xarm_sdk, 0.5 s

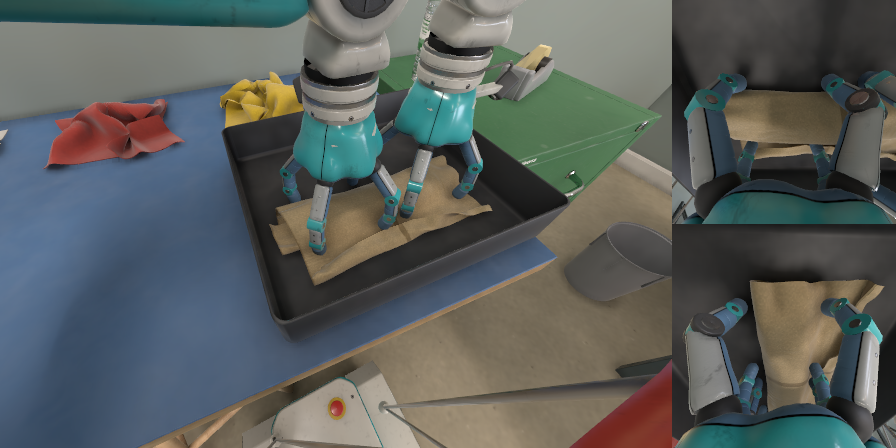R 332 -241 21, 0 0 -100, -69 72 1, 100, tips 0 -57 123, 57 0 123, 0 57 123, -57 0 123. L 332 -126 20, 0 0 -100, 69 -72 0, 102, tips 0 57 123, 58 0 123, 0 -58 123, -57 0 123. Base. Head -26 52. Camera 144 -33 253, 56 -27 -78, -44 -90 0
right.set_servo_cartesian([332.1, -241.3, 21.0, 179.6, 0.0, -136.2])
right.set_gripper_position(674)
right.move_thumb(0.0, -56.9, 123.4)
right.move_index(57.0, 0.0, 123.3)
right.move_middle(0.0, 56.5, 123.4)
right.move_ring(-56.9, 0.0, 123.0)
left.set_servo_cartesian([331.7, -126.1, 20.0, -180.0, -0.1, 44.0])
left.set_gripper_position(688)
left.move_thumb(0.0, 57.5, 122.8)
left.move_index(57.6, 0.0, 123.0)
left.move_middle(0.0, -58.0, 123.2)
left.move_ring(-57.4, 0.0, 123.0)
base.move(0.0, 0.0, 0.0)
head.move(-25.8, 51.6)

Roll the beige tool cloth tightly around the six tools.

right.set_gripper_position(517)
right.move_thumb(0.0, -43.9, 123.5)
right.move_index(45.0, 0.0, 123.3)
right.move_middle(0.0, 45.1, 123.4)
right.move_ring(-43.9, 0.0, 123.0)
left.set_gripper_position(518)
left.move_thumb(0.0, 43.5, 122.8)
left.move_index(44.6, 0.0, 123.0)
left.move_middle(0.0, -45.6, 123.2)
left.move_ring(-44.9, 0.0, 123.0)
